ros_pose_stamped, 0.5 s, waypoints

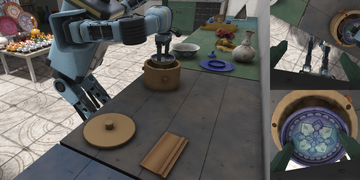R 467 -76 162, 0 -1 -100, -27 -96 1, 95. L 442 130 402, 0 0 -100, 0 -100 0, 110. Base. Camera 564 -1104 514, -21 85 -48, 97 23 -1
right_pose: {position: {x: 0.4674, y: -0.0764, z: 0.1622}, orientation: {x: 0.990, y: -0.138, z: 0.000, w: 0.003}}
right_gripper: {position: 0.0953}
left_pose: {position: {x: 0.4425, y: 0.1295, z: 0.4023}, orientation: {x: 1.000, y: 0.000, z: 0.000, w: 0.002}}
left_gripper: {position: 0.1100}
base: {forward: 0.0000, left: 0.0000, turn_left: 0.000}

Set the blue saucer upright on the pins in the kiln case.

right_pose: {position: {x: 0.4667, y: -0.0762, z: 0.1118}, orientation: {x: 0.991, y: -0.137, z: -0.001, w: 0.003}}
right_gripper: {position: 0.0978}
left_pose: {position: {x: 0.4426, y: 0.1296, z: 0.4025}, orientation: {x: 1.000, y: 0.000, z: 0.000, w: 0.002}}
